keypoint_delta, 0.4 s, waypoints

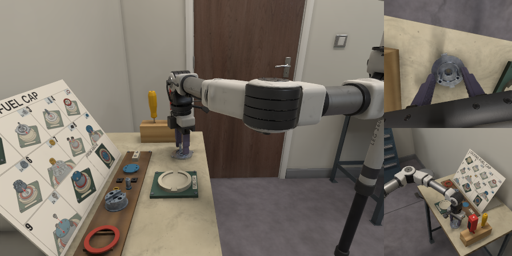R -36 354 717, 0 100 -1, 42 -1 -91, 52. Camera 385, 0 37 93, 100 1 0

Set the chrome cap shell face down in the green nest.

R500506500507500485493500515
